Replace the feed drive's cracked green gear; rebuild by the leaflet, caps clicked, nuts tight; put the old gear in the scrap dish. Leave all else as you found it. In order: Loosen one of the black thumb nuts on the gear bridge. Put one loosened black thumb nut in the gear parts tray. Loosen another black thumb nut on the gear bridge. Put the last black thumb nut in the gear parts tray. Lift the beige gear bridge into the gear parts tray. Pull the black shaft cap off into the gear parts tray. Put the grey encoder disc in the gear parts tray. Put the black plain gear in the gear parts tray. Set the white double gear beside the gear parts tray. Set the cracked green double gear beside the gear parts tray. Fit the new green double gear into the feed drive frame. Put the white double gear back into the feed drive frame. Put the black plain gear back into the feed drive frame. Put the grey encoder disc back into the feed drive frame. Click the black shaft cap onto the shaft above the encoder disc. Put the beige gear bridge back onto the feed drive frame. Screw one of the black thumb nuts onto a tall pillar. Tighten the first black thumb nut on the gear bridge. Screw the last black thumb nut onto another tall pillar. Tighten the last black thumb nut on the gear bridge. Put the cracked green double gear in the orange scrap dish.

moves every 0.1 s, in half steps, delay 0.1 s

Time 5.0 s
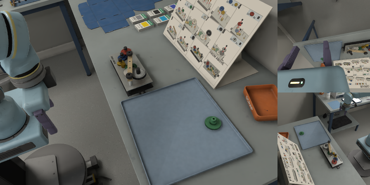C547 R434596327499600501463499593072e365517359

hold
B505500500
B517500500
B529500500
B532500499
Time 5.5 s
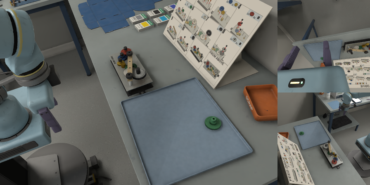C547 R440596330499600501463499593072e371517362

B522500499
hold
hold
hold
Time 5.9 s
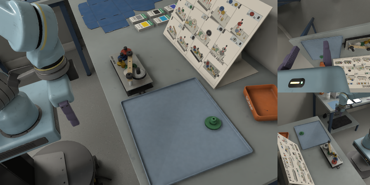C547 R445596332499600500463499593072e377517364

hold
hold
hold
R503500508500514500500
R506500520498532499462
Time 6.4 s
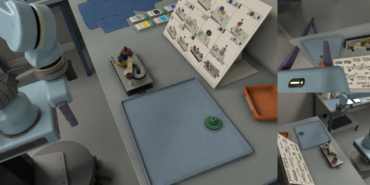C547 R445596332499600501465499594072e376517364

R513500536498554499500
R517500547501572498500
R520500554501578498500
R519500561500578500500
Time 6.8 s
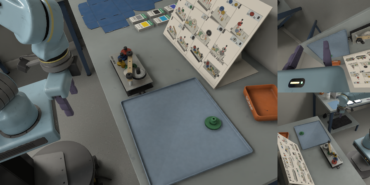C547 R448596338500600500500500600053e376517365

R522500564502578501500
R523500562503576499500
R523500567503576499500
R522500566500576500500
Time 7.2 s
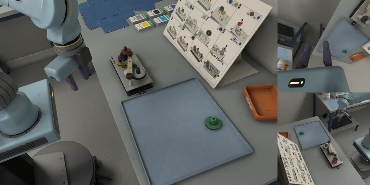C547 R453596353500600500560500580034e378517367

R522500564500576500500
R523500567502578501500
R523502569503580499500
R523502567503578499500
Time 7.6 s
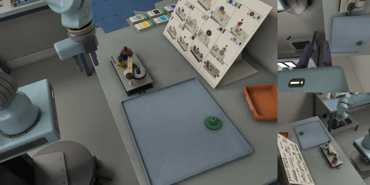C547 R458596368500600500594500534034e382518369

R522504566502578501500
R523506567502578501500
R522512566500578500500
R522520566501578498500
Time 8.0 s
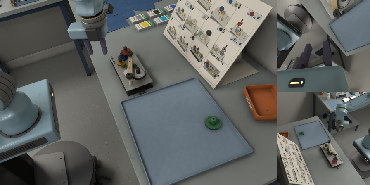C547 R463597382500600500597500477034e388519372

R522526564501576498500
R522534564502576501500
R522542564502576501500e546516520
R522548564503578499500
